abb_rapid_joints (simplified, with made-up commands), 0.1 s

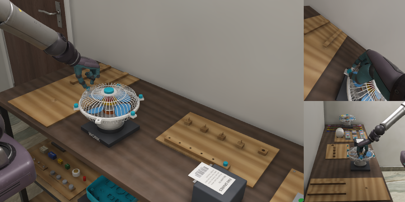R joints -7 7 6 122 -48 15 59, 499 78 162, 8 -1 -100, 99 -5 8, 8, tips 15 30 124, 15 63 126, 6 43 73, -10 40 65, -22 39 57. Torso joints 636. Base. Camera -213 -782 751, 68 52 -52, 63 -78 3
MoveAbsJ [-7.0,7.0,6.2,121.9,-48.4,15.4,59.0], v10, fine, tool0;
g_MoveTo 7.9;
Set_thumb [15.2,30.3,124.3];
Set_index [15.5,63.2,125.9];
Set_middle [6.5,43.1,73.3];
Set_ring [-10.0,40.4,65.4];
Set_little [-21.6,38.8,57.2];
Set_torso [635.6];
Set_base [0.0,0.0,0.0];

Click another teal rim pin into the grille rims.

MoveAbsJ [-11.3,5.5,2.3,124.2,-61.7,13.2,72.8], v200, fine, tool0;
Set_thumb [14.6,30.4,124.2];
Set_index [15.4,63.0,125.8];
Set_middle [6.4,43.2,73.5];
Set_ring [-10.1,40.2,66.2];
Set_little [-20.8,38.8,58.4];
